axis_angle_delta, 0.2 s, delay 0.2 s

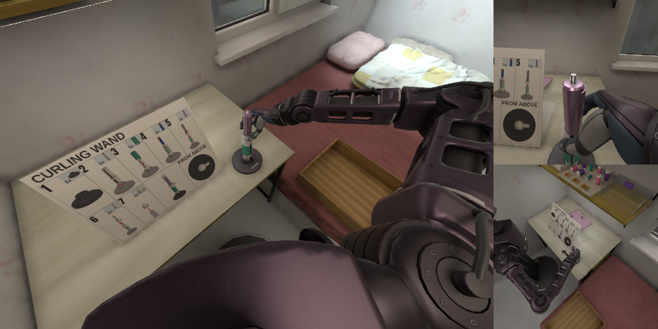R 472 -92 940, -17 58 -79, 97 24 -3, 42, tips 13 12 105, 20 66 105, 5 67 105, -8 34 54, -17 32 48. Base. Camera 116 -16 1360, 49 -10 -87, -20 -98 0

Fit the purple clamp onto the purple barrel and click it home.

position: 0.0 0.0 0.6; rotation: 0.09 0.74 0.66 1.3; gripper: 4.1; thumb: 0.0 0.0 0.0; index: 0.0 0.1 0.0; ring: 0.0 0.0 0.1; little: 0.0 0.1 0.2
base: 0.0 0.0 0.0
